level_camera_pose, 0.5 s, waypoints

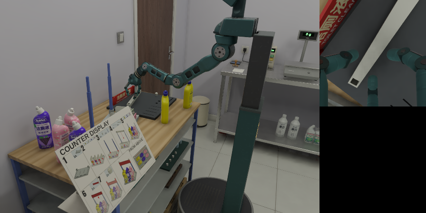R -181 646 1636, -15 99 2, 97 15 -18, 54, tips 0 -35 152, 31 18 152, -30 17 153. Base. Camera 718, 1 41 91, 100 -2 0
R455661659485599502597515482054t500500500i500500500m500500500 B500500500

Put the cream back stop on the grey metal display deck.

R455663661486599502597514482054
